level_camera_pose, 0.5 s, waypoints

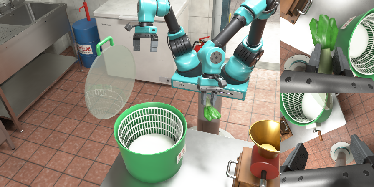R -44 626 1137, -12 88 -45, -78 20 60, 94. L 207 760 874, -14 88 -45, -99 -16 -1, 28. Camera 1060, -7 62 79, 99 11 0
R489656534488588455422520560094 L552690468486588455401484499028

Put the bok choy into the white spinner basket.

L508692462455581461418480553025
